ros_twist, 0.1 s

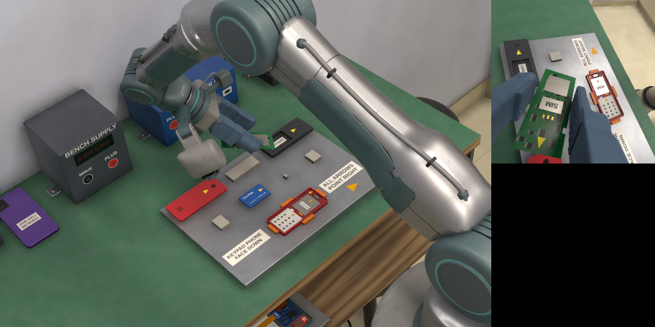R 574 -166 127, -46 -47 -75, -75 67 4, 44. Camera -180 618 1173, 50 -50 -71, -77 -64 -9

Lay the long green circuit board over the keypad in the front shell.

twist: {linear: {x: -0.042, y: 0.019, z: -0.002}, angular: {x: 0.37, y: -0.44, z: -0.96}}
gripper: {position: 0.043}
